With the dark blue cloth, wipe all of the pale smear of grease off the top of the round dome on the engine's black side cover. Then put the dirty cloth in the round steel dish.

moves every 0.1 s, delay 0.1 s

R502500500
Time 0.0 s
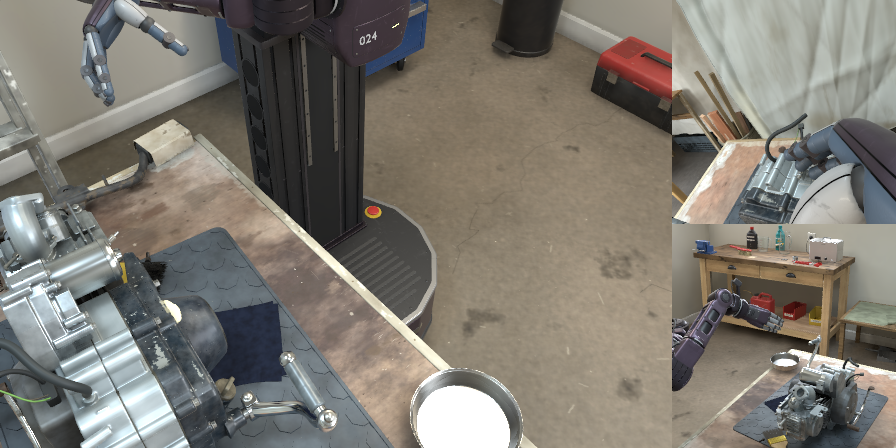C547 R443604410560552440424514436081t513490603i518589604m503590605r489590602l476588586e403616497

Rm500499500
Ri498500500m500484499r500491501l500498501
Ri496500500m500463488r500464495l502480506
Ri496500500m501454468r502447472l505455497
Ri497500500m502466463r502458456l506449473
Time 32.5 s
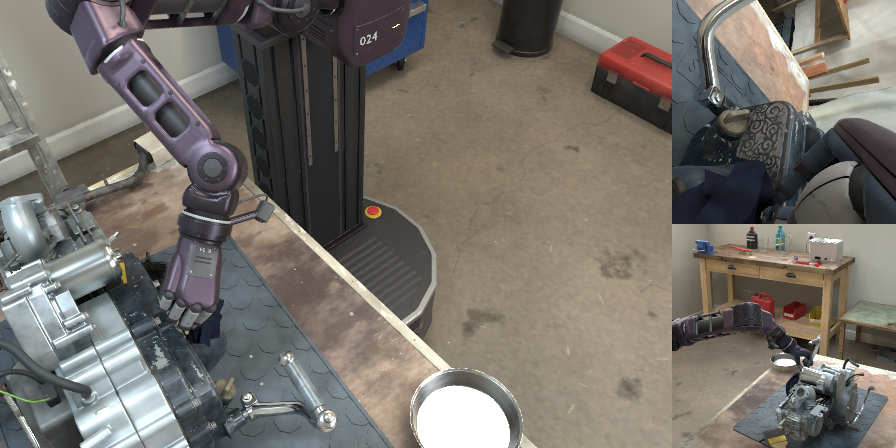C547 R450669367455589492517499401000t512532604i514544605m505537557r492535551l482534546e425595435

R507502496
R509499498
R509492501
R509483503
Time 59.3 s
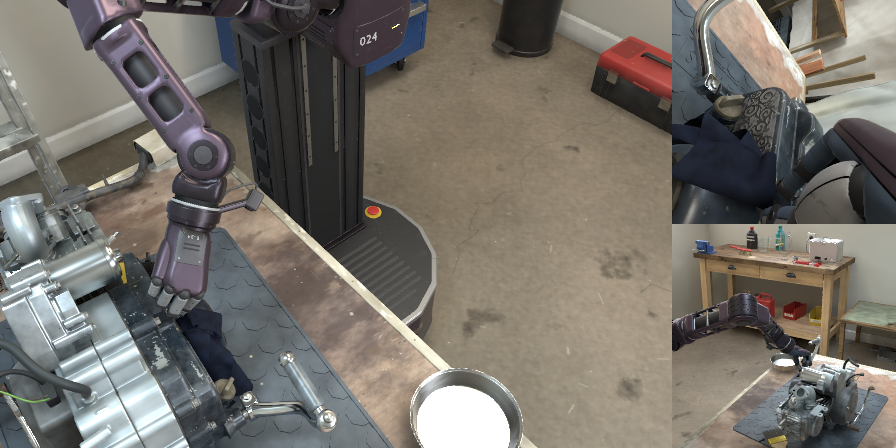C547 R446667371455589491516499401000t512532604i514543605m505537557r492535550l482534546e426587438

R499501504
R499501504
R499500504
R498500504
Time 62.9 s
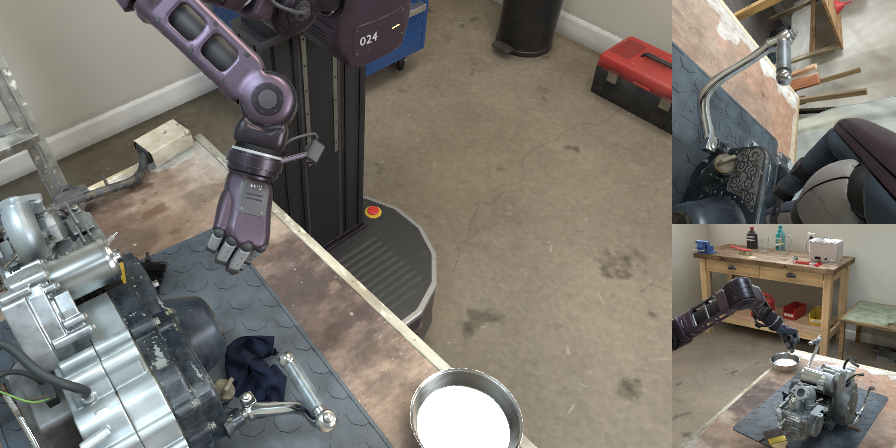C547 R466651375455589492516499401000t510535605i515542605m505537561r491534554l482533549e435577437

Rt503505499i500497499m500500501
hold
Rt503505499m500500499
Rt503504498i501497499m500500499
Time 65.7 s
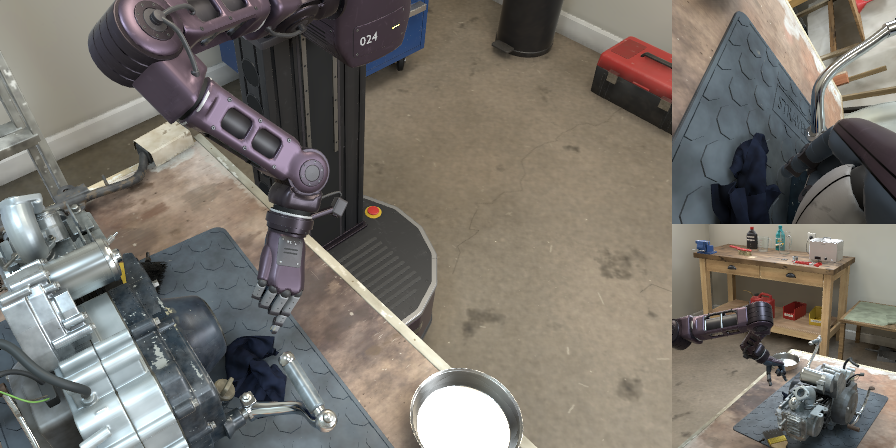C547 R475688386459591493517499401044t513500605i513575607m505537562r492534555l482533550e441600420

Ri500504498
Ri500504498
Ri500504498
Ri500503498
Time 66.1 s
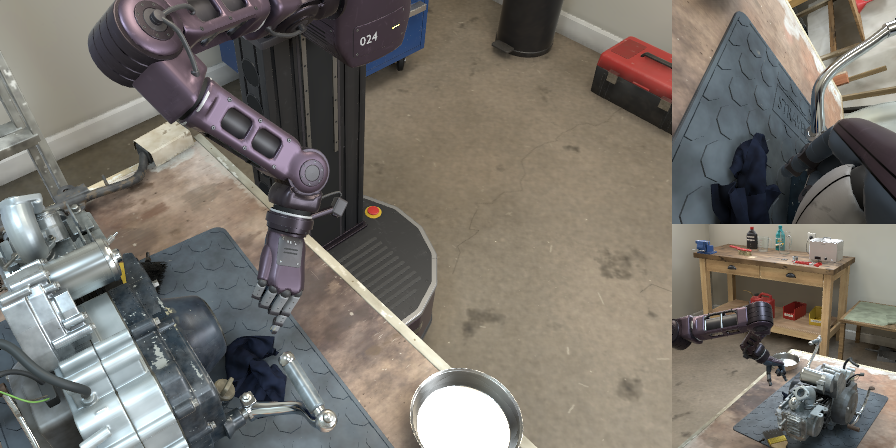C547 R475688386459591493517499401044t513500605i513576607m505537562r492534555l482533550e441600420

Ri500503498
Ri500503498
Ri500504498
Ri500504498
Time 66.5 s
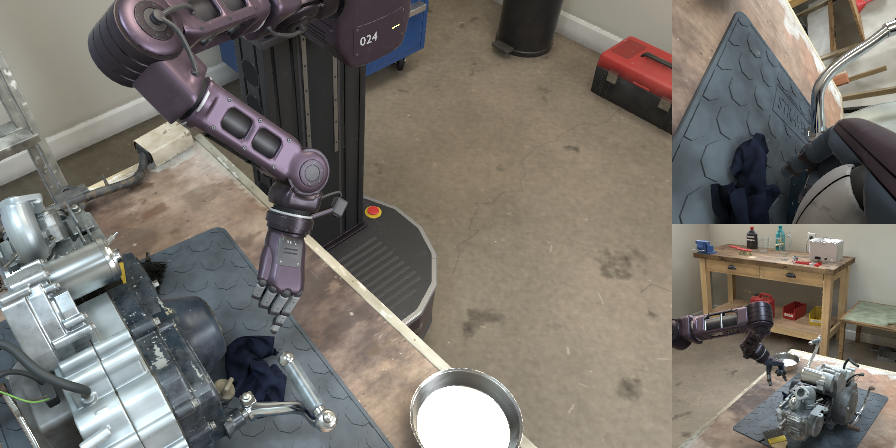C547 R475688386459591493517499401044t513500605i513575607m505537562r492534555l482533550e441600420

Ri500504498
Ri500504498
Ri500504498
Ri500504498
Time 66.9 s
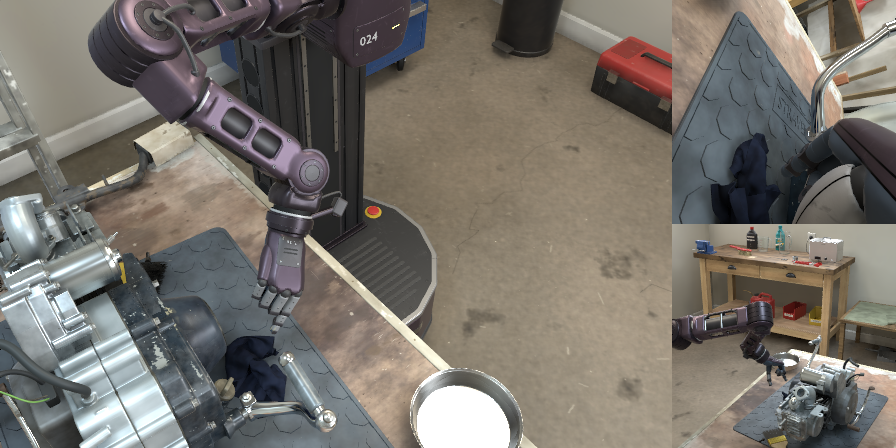C547 R475688386459591493517499401044t513500605i513576607m505537562r492534555l482533550e441600420

Ri500503498
Ri500503498
Ri500503498
Ri500504498
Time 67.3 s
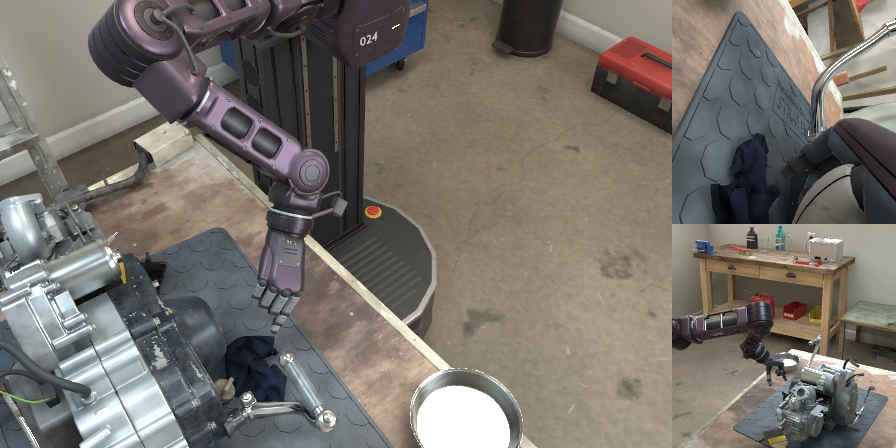C547 R475688386459591493517499401044t513500605i513575607m505537562r492534555l482533550e441600420

Ri500504498
Ri500504498
Ri500504498
Ri500504498
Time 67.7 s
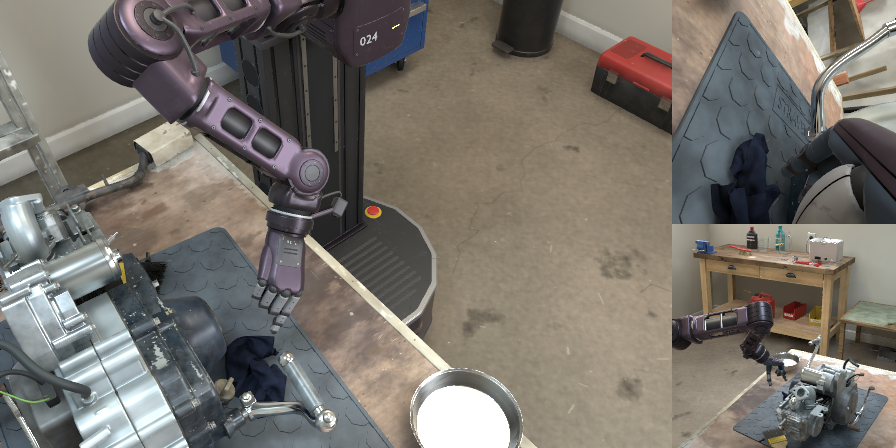C547 R475688386459591493517499401044t513500605i513576607m505537562r492534555l482533550e441600420

Ri500503498
Ri500503498
Ri500503498
Ri500504498
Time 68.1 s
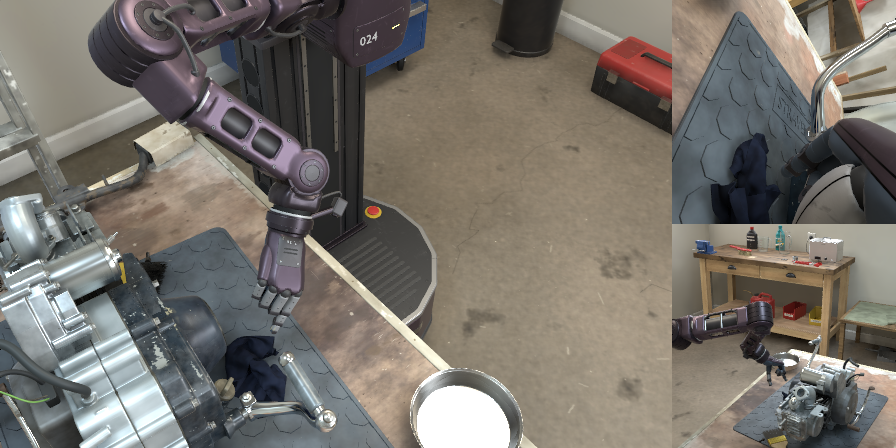C547 R475688386459591493517499401044t513500605i513575607m505537562r492534555l482533550e441600420

Ri500504498
Ri500504498
Ri500504498
Ri500504498
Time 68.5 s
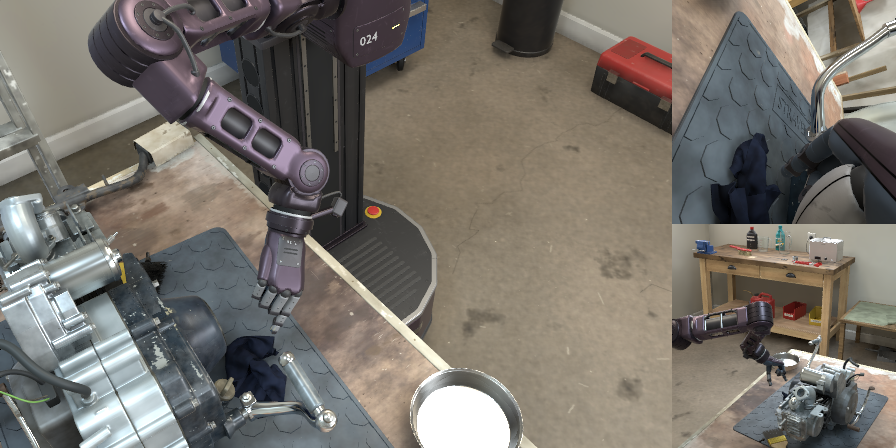C547 R475688386459591493517499401044t513500605i513576607m505537562r492534555l482533550e441600420

R498503496i500504498
R494509488i500503498
R490516480500501500500i500503498
R488520475i500503498
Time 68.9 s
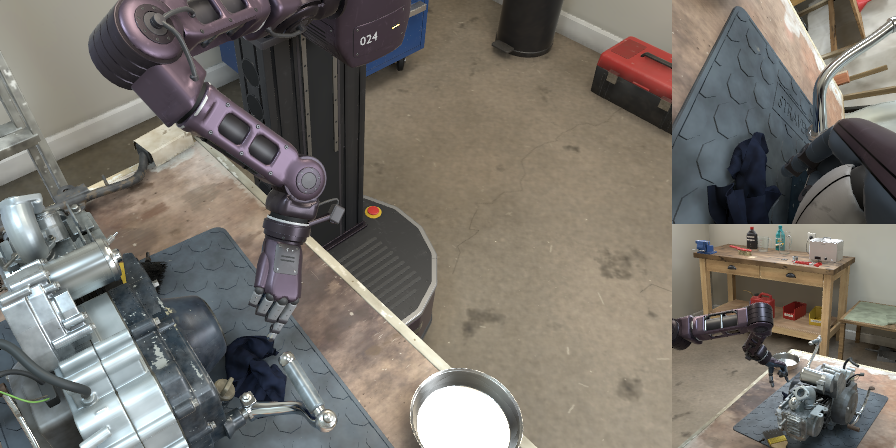C547 R473691382459591493516500401044t513500605i513575607m505537562r492534555l482533550e441602419

R488522476i500504498
R490523481499500500500i500504498
R493521487i500504498
R497518493i500504498
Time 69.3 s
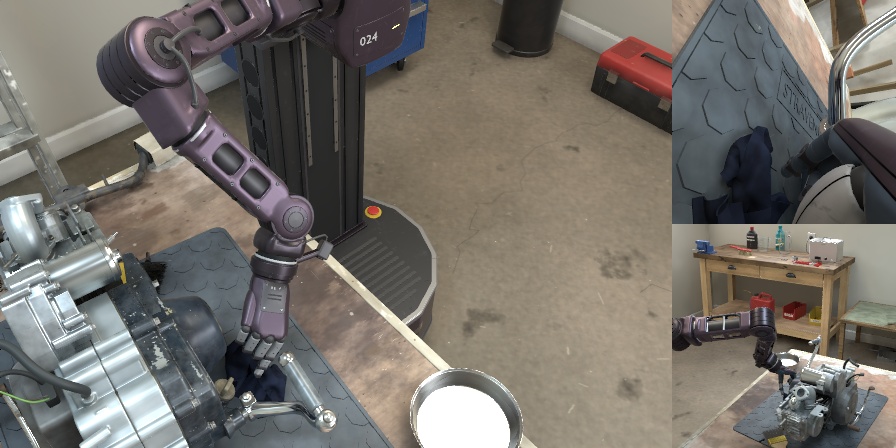C547 R468700374458591493516499401044t513500605i513575607m505537562r492534555l482533550e443608416

R499512497i500504498
Ri500503498
Rt500508501i500501500
Rt501528498i501480500m500500498r500500498l501500498
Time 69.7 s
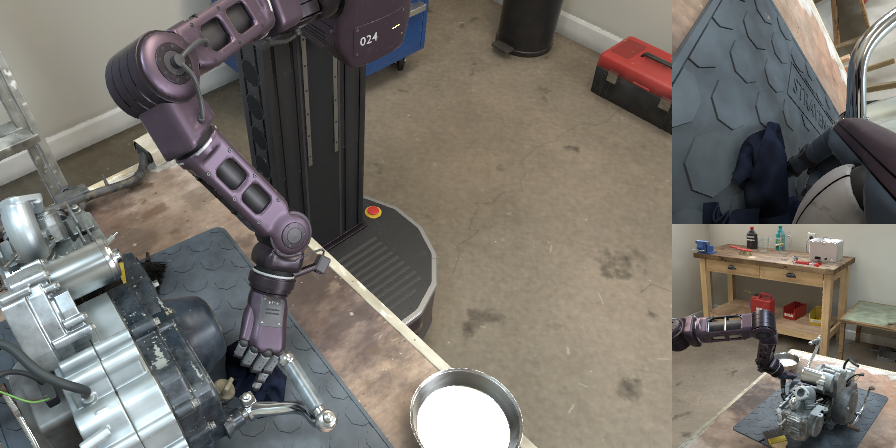C547 R468704373459591493516499401042t513501605i513575607m505537562r492534555l482533550e444610415

Rt503545490i503460494m500500497
R501500501t504542485i504459488r500500497
R501502501t504537482i506465477m500500497l501500498
R501504501t502523490i504480486r500500498
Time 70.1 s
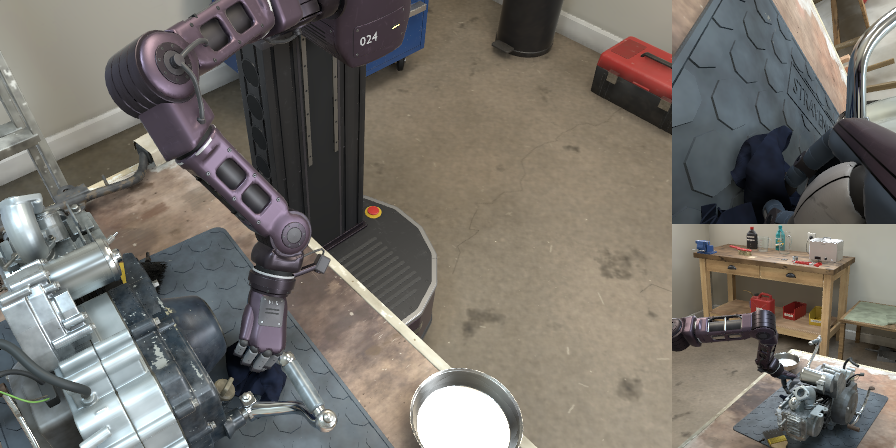C547 R468704373459591492516499401000t514538600i514548604m505537558r492534552l483533547e444610415

R500505500t501514496i502486492m500500497r500500498l500500498
R500504500t500503500i501492496r500500498l500500498
R501504501t500499502i501494498m500500497r500500498
R501504501t500497502i501495498r500500498l500501498
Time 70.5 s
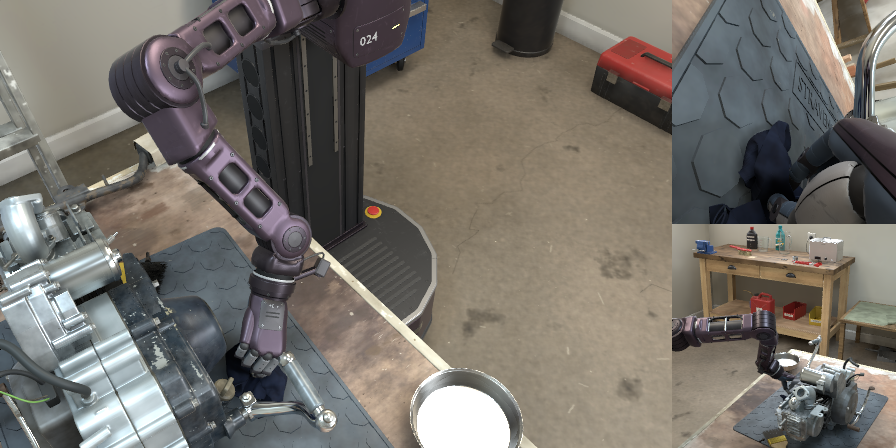C547 R468706373459591492516499401000t513539601i513551605m506537556r492534550l482533545e445611415

R501503501t500497502i501498499r500501498
R500503501t500497501i500499500r500501499
R500503501t500497501i500501500m500500502r500501501l500500501
R500503500t500497501m500500503r500500502l500500502
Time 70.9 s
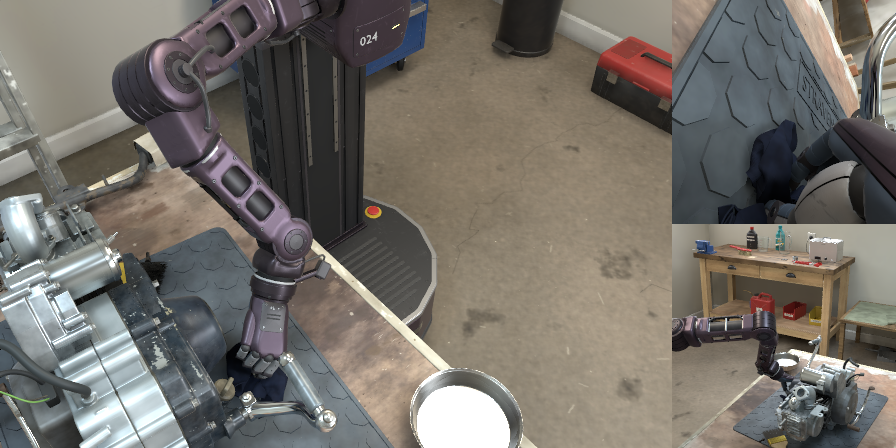C547 R468707373459591492516499401000t513536602i513550604m506537555r492535549l482534545e446612414

R500499501i499502501m500500503r500500502l500500502
R500499501t500496502m500500503r500500502l500500502
Rr500500502
Rt500498501i500499500m500500502l501500502
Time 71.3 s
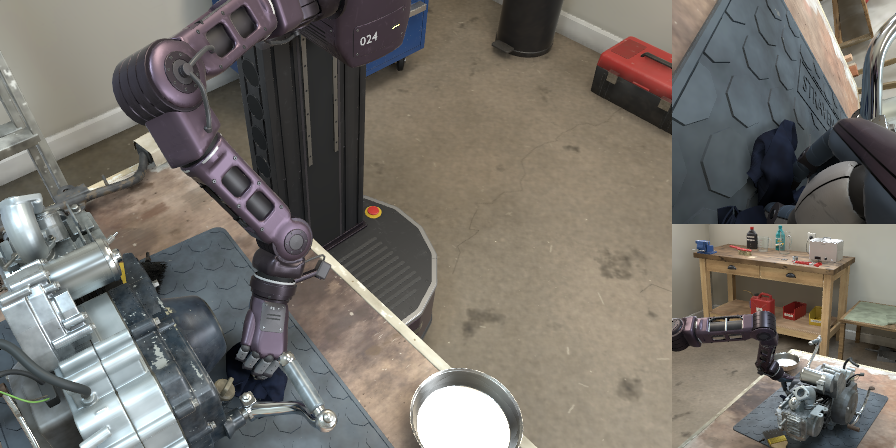C547 R468707373459591492516499401000t512535603i513552605m506537559r492535552l482534547e446611414

hold
Rt500499501
Ri500498499r500499501
Rt501505498i501492498
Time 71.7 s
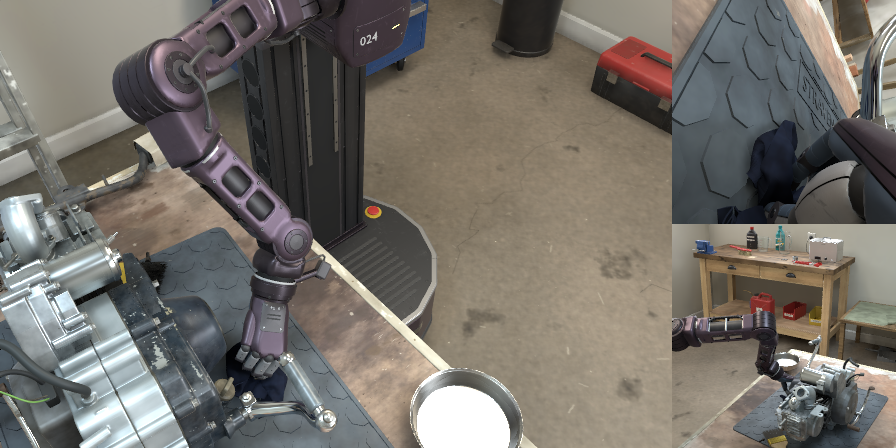C547 R468707373459591492516499401000t512536604i513551605m506537559r492534553l483534548e446611414

R500501500t502512495i502486495m500500498r500500498l500500498
Rt503517492i503482493m500500497
R500501500
Rm500500497r500500498l500500498
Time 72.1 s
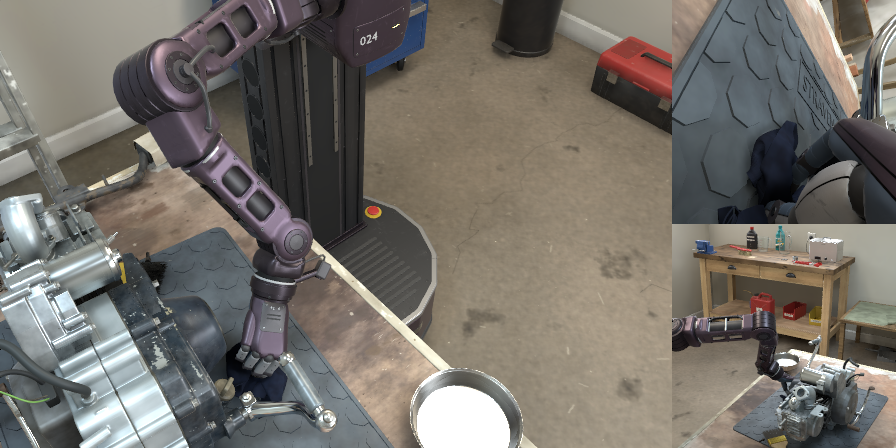C547 R468707373459591492516499401000t512536603i513549605m506537557r492534551l482534546e446612414

Ri503483492r500500498
Rm500500498r500500498l500500498
Rt503518492m500500498r500501498
Rm500501498l500501498
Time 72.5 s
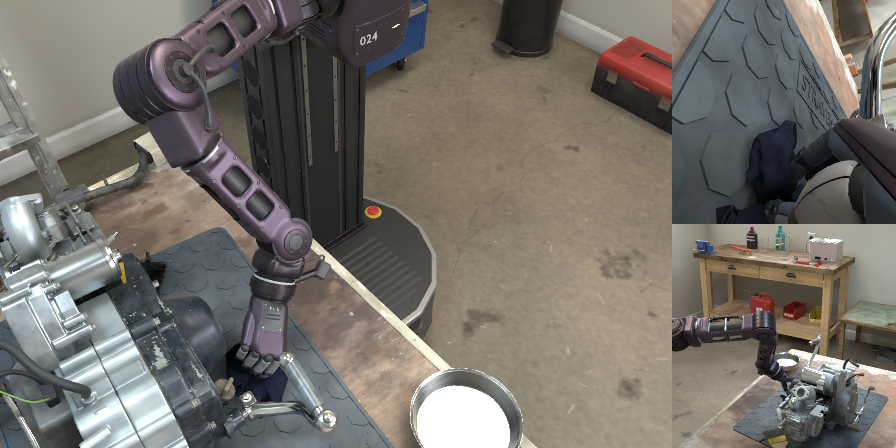C547 R468707373458591492516499401000t513537603i516548605m506537554r492534549l482534544e446612414

R501502501
Rt502517492r499501499
hold
hold
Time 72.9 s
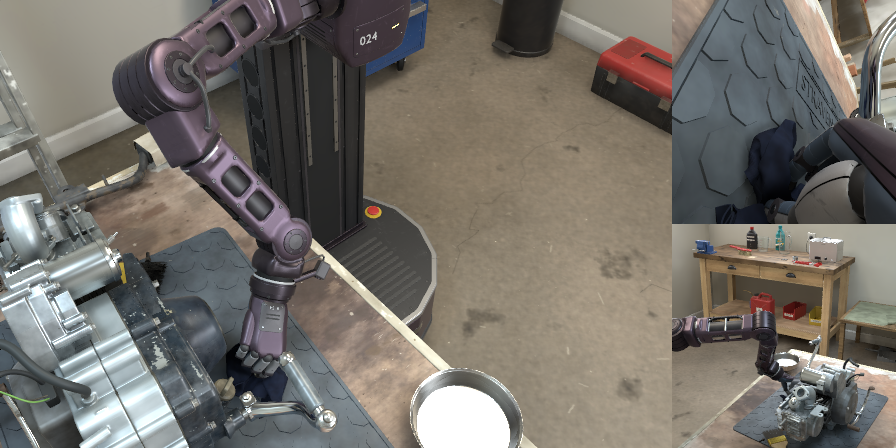C547 R468707373458591492516499401000t513537603i516549605m506538553r491536547l482535543e446612414

R502494501t501515493i500485493
R504487503t501512495i499488495
R505476504t501508497i499492497r500501499
R506468506t501503499i500496499r500501500
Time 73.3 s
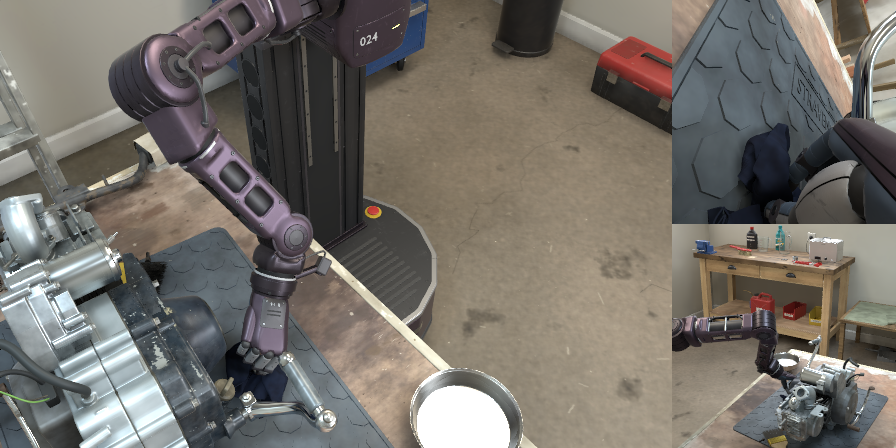C547 R469702373459591492516499401000t511537603i513549605m506538553r491536547l482535543e444609415

R505460507t501501500i500498500m500500501r500500501l500500501
R504454508m500499503r500499502l500499502
R502449508500500501500t501502499i500497499r500499502
R501445508500500502500t502504499i501496499
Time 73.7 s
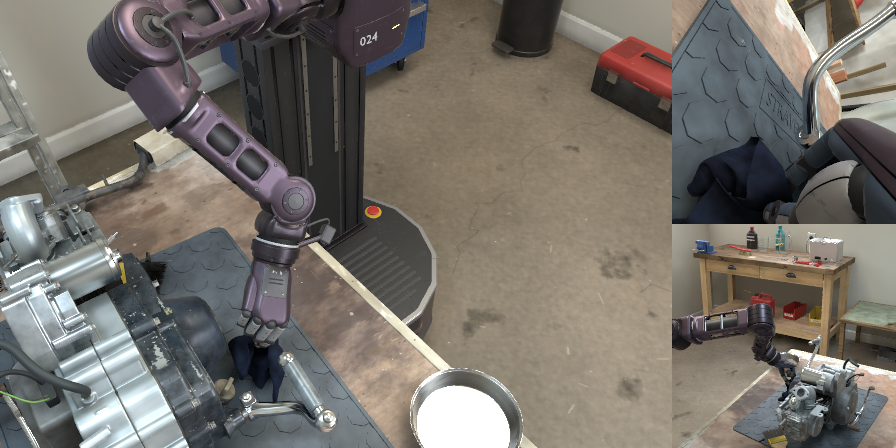C547 R470683376458591492516499401000t512536604i513549605m506537555r491535549l482534544e439599421

R500443508i501496499
R499444508500500502500t502505499i501495499
R499449507500500502500i500494498m500501499
R499454506t501506498r500500499l501501500
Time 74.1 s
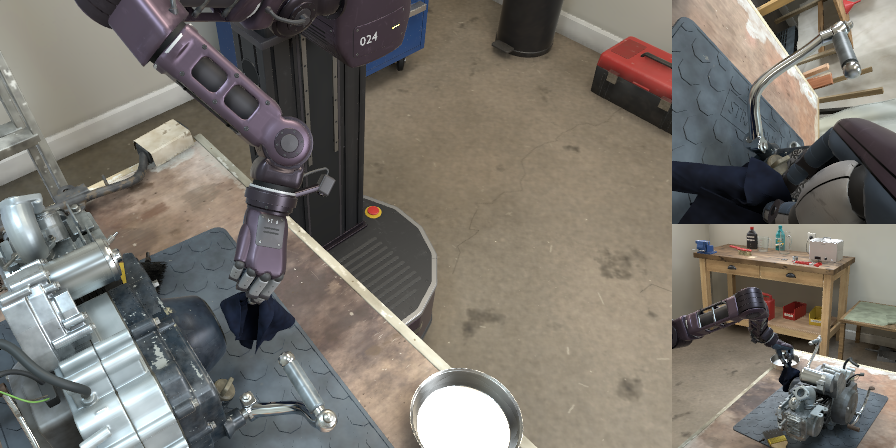C547 R470662379457590492516499401000t512536604i513549605m506537555r491535549l482534545e437582431

R500463505t501505498i500495498
R500472503500500501500t501503499i500497499m500500501r500500501
R500485502l500500501
R501494501m500499502l500499501
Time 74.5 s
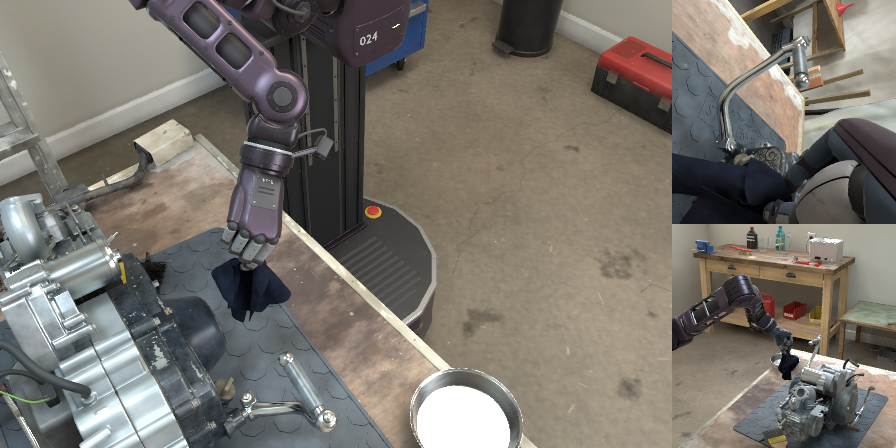C547 R469652380456589492516499401000t512536604i513549605m506537556r492535550l482534545e438575438

hold
hold
hold
hold
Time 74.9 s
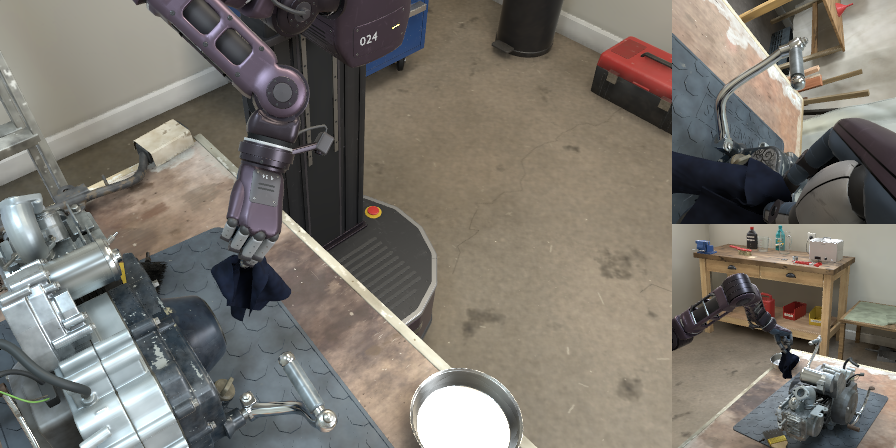C547 R470652380456589492516499401000t512536604i513549605m506537557r492535550l482534546e438574438

hold
hold
hold
hold
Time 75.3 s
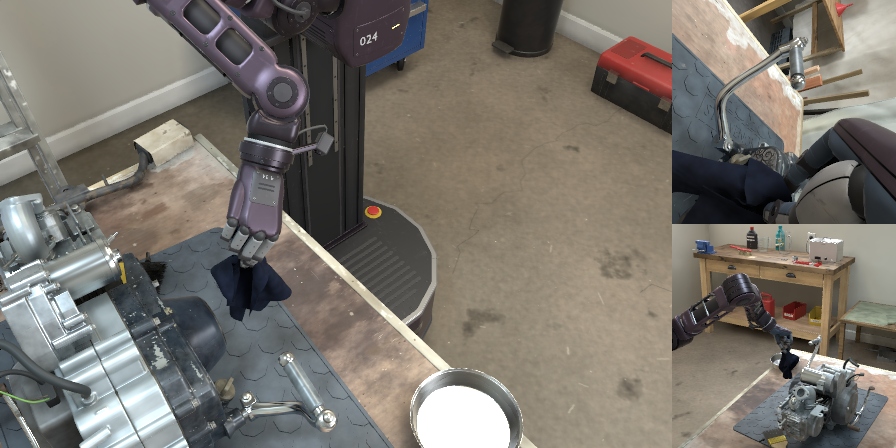C547 R470652380456589492516499401000t512536604i513549605m506537557r492535550l482534546e438574438

hold
hold
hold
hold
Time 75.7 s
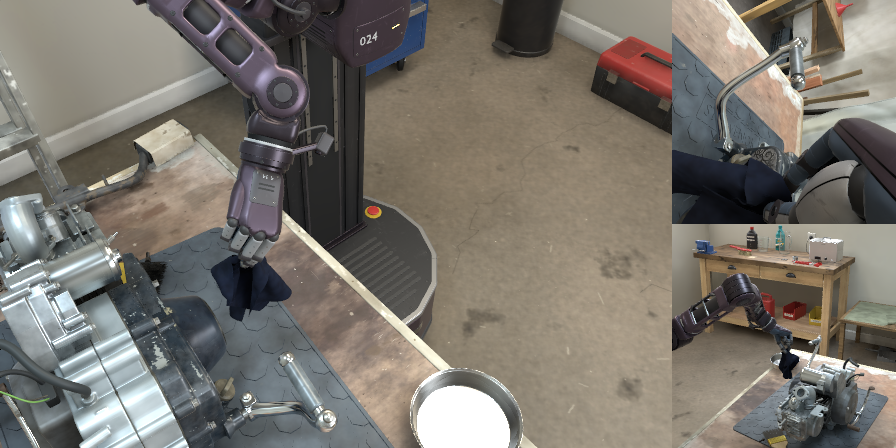C547 R470652380456589492516499401000t512536604i513549605m506537557r492535550l482534546e438574438

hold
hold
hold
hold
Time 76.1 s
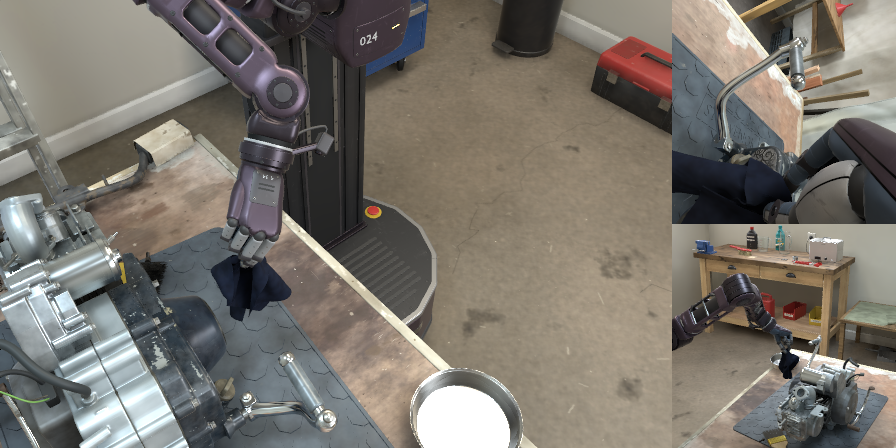C547 R470652380456589492516499401000t512536604i513549605m506537557r492535550l482534546e438574438

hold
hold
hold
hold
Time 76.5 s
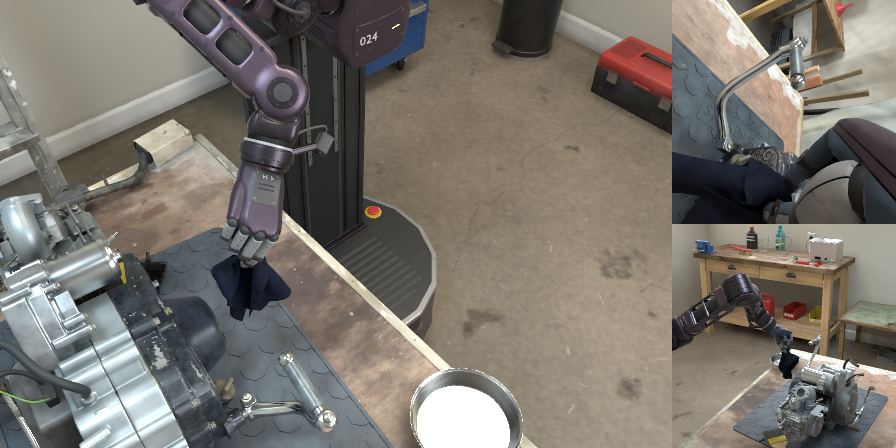C547 R470652380456589492516499401000t512536604i513549605m506537557r492535550l482534546e438574438

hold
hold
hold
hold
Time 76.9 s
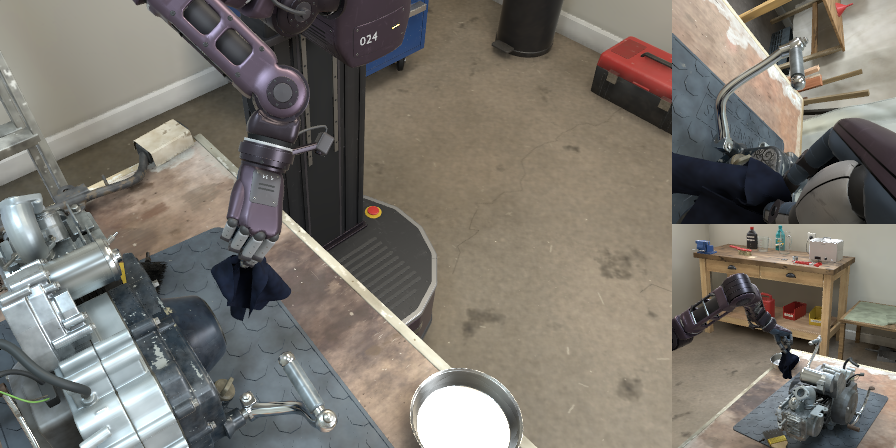C547 R470652380456589492516499401000t512536604i513549605m506537557r492535550l482534546e438574438

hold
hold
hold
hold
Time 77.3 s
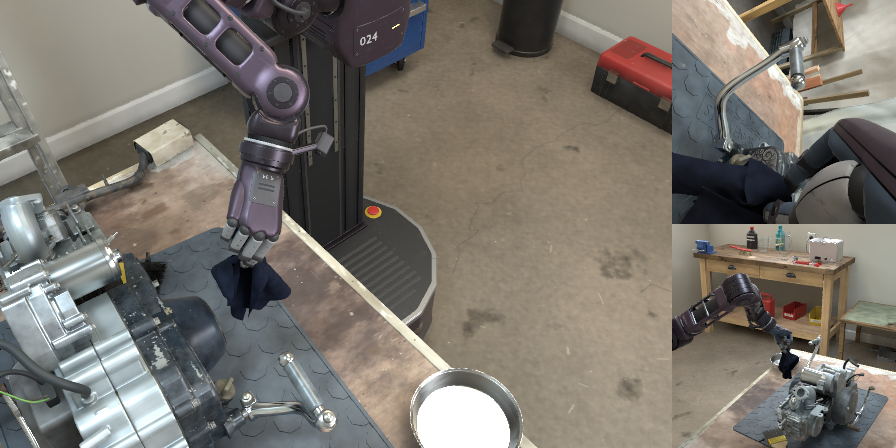C547 R470652380456589492516499401000t512536604i513549605m506537557r492535550l482534546e438574438

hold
R490503493
R478506486500500501500
R468510480
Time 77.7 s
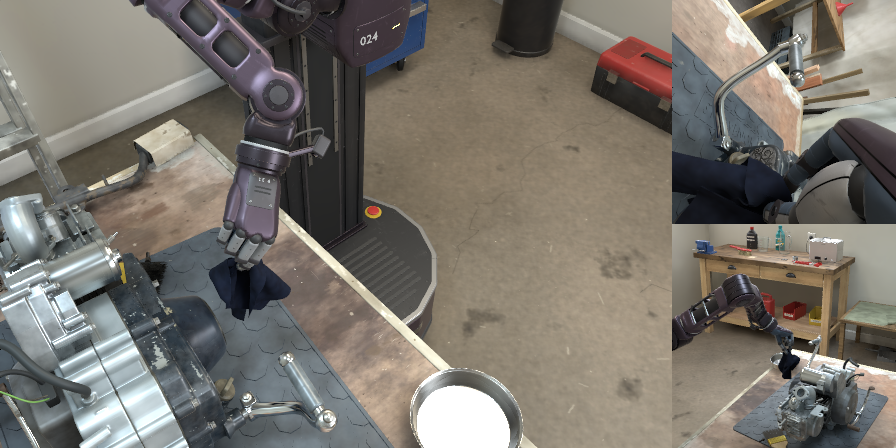C547 R466654378456589492516500401000t512536604i513549605m506537557r492535550l482534546e436576438

R465512478
R468515479
R473516482t501504499i500496499
R480518488t501505499i501495499
